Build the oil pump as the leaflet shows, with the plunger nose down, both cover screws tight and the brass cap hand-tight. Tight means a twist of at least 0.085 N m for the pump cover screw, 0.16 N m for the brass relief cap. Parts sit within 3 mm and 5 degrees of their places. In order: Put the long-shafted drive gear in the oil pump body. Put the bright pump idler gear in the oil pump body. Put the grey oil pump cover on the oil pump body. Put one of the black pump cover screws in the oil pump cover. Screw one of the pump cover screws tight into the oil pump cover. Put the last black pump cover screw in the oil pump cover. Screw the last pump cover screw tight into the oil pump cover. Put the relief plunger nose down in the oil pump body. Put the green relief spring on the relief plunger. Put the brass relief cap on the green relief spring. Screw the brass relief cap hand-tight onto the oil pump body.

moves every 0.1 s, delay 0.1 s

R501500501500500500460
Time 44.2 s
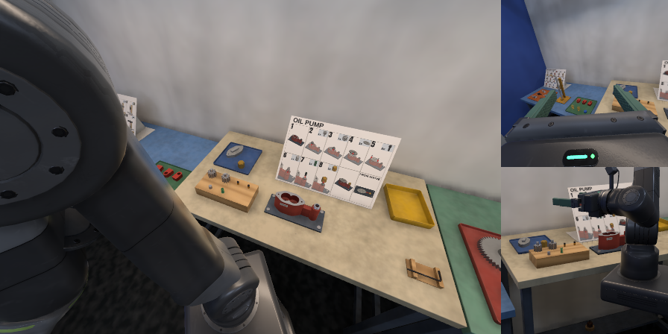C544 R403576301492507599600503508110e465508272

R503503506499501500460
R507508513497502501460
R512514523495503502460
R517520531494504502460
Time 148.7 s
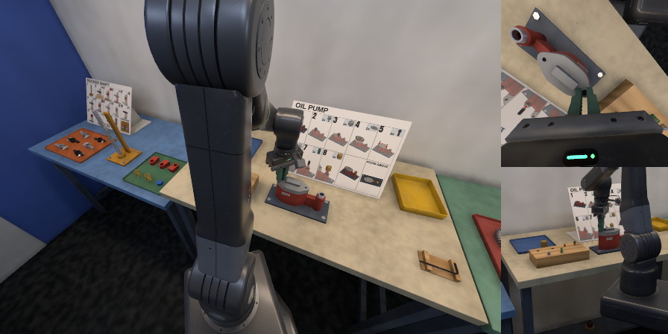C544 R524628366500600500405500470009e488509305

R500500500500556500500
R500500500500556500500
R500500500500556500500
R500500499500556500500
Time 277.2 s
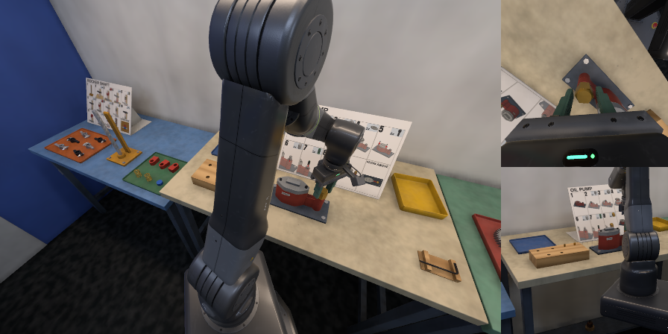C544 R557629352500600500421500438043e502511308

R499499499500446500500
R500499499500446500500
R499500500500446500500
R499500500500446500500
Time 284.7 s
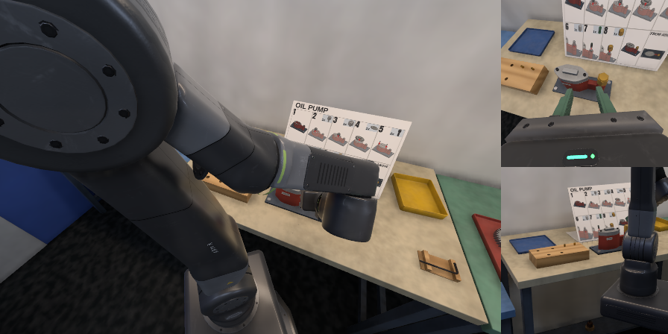C544 R543611338507567574600500491043e471507280

hold
hold
hold
hold
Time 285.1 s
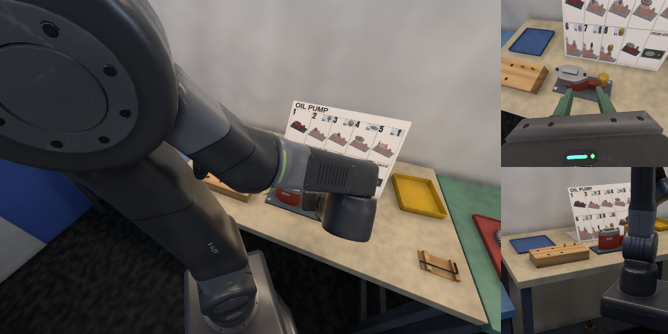C544 R543611338507567574600500491043e472507280

hold
hold
hold
hold
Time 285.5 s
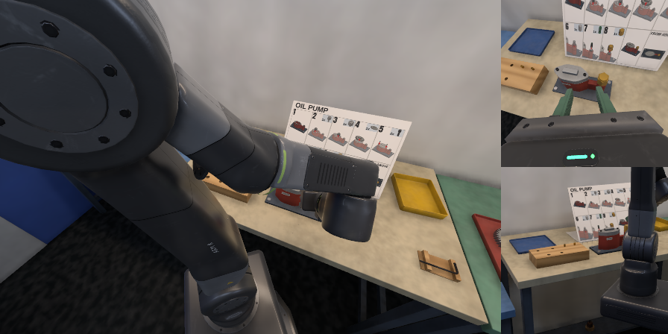C544 R543611338507567574600500491043e472507280

done
